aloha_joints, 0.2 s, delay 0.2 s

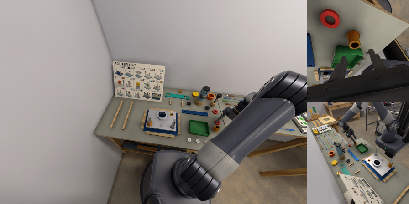R joints 40 49 79 7 83 9, 371 -230 84, -32 42 -85, -79 -62 -1, 53. Torso joints 528. Base. Head 9 52. Camera 15 164 707, 61 9 -79, 15 -99 0
[0.702, 0.856, 1.379, 0.114, 1.457, 0.158, 0.49, 0.528, 0.000, 0.000, 0.000, 0.150, 0.907]

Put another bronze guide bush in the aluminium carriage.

[0.700, 0.938, 1.376, 0.116, 1.378, 0.150, 0.49, 0.528, 0.000, 0.000, 0.000, 0.148, 0.906]
